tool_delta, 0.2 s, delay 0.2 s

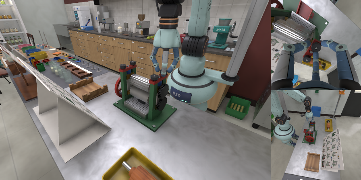R 108 196 465, 1 100 0, 75 0 -66, 35, tips 0 -26 147, 22 13 147, -22 12 147. Base. Camera 424, -1 52 85, 100 1 0

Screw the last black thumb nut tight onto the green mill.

R500501500501500394476t500507500i495497500m506497500 B500500500
